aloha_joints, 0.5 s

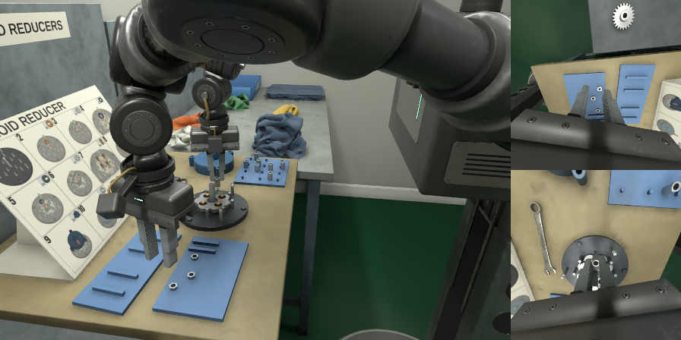R joints 106 -1 -119 84 -62 19 68, 542 -27 924, 0 0 -100, -95 -31 0, 12. L joints 117 40 -126 105 -67 15 45, 520 330 968, 0 0 -100, 96 -29 0, 26. Torso joints 721. Base. Camera 300 713 1306, 17 -89 -43, -98 -19 0
[2.041, 0.690, -2.204, 1.826, -1.176, 0.263, 0.784, 0.24, 1.854, -0.020, -2.077, 1.470, -1.086, 0.331, 1.186, 0.11, 0.721, 0.000, 0.000, 0.000]

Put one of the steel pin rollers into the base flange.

[2.040, 0.690, -2.204, 1.826, -1.176, 0.263, 0.784, 0.24, 1.842, -0.020, -2.082, 1.466, -1.081, 0.321, 1.184, 0.06, 0.721, 0.000, 0.000, 0.000]
